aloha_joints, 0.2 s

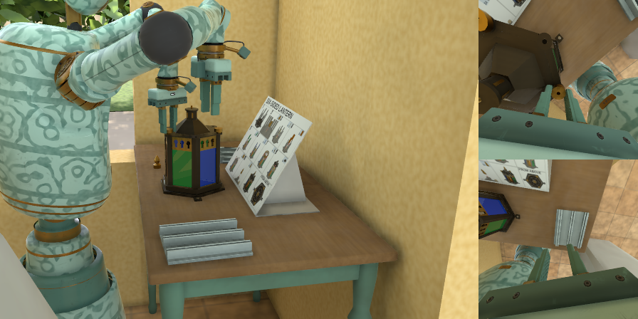R joints 148 65 -116 128 155 -115 85, 359 -280 1102, -1 -1 -100, 20 -98 0, 34. L joints 126 14 -110 123 129 -79 56, 336 25 985, 0 0 -100, -92 -39 0, 25. Torso joints 292. Base. Camera -42 -1389 1336, 38 88 -29, 92 -39 2
[2.200, 0.248, -1.912, 2.146, 2.249, -1.370, 0.973, 0.23, 2.591, 1.126, -2.033, 2.231, 2.707, -2.000, 1.490, 0.31, 0.292, 0.000, 0.000, 0.000]

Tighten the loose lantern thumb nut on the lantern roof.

[2.095, 0.276, -1.820, 2.147, 2.226, -1.493, 0.515, 0.00, 2.592, 1.129, -2.033, 2.232, 2.707, -2.001, 1.490, 0.31, 0.292, 0.000, 0.000, 0.000]
